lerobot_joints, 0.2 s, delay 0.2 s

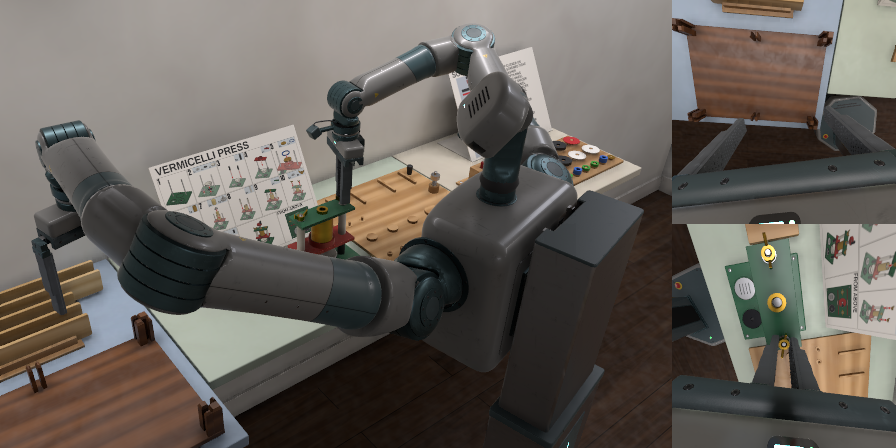R joints 117 38 -114 115 -74 76 11, 534 -181 185, 0 0 -100, 86 -50 0, 17. L joints -16 123 21 97 122 -88 17, 501 520 341, 0 0 -100, 0 -100 0, 128. Torso joints 676. Base. Camera -373 969 1080, 52 -65 -56, -77 -64 3
{"right_j1.pos": 116.6, "right_j2.pos": 38.4, "right_j3.pos": -113.6, "right_j4.pos": 115.4, "right_j5.pos": -73.7, "right_j6.pos": 75.8, "right_j7.pos": 10.9, "right_grip.pos": 14, "left_j1.pos": -16.0, "left_j2.pos": 123.2, "left_j3.pos": 20.5, "left_j4.pos": 97.1, "left_j5.pos": 121.7, "left_j6.pos": -87.6, "left_j7.pos": 17.2, "left_grip.pos": 100, "t1.pos": 676.5, "forward.pos": 0.0, "left.pos": 0.0, "turn_left.pos": 0.0}

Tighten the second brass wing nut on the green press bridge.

{"right_j1.pos": 117.8, "right_j2.pos": 38.0, "right_j3.pos": -115.5, "right_j4.pos": 115.6, "right_j5.pos": -73.2, "right_j6.pos": 74.4, "right_j7.pos": 30.2, "right_grip.pos": 37, "left_j1.pos": -15.9, "left_j2.pos": 123.1, "left_j3.pos": 20.5, "left_j4.pos": 97.3, "left_j5.pos": 121.7, "left_j6.pos": -87.5, "left_j7.pos": 17.2, "left_grip.pos": 100, "t1.pos": 677.1, "forward.pos": 0.1, "left.pos": 0.0, "turn_left.pos": 0.0}
